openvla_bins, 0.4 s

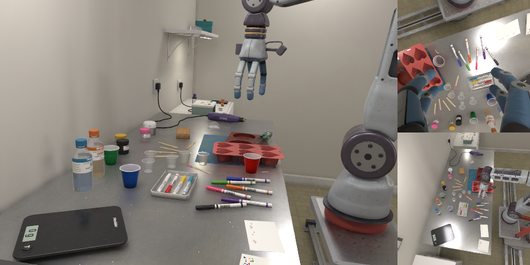R 151 -118 963, -5 97 25, -43 21 -88, 103, tips 18 -60 147, 18 59 147, -18 59 147, -18 -59 147. Base. Camera 423, 5 -97 -26

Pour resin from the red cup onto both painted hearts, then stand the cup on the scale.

135 158 161 125 182 142 157 128 134 128 128 117 128 128 117 128 128 139 128 128 128 128
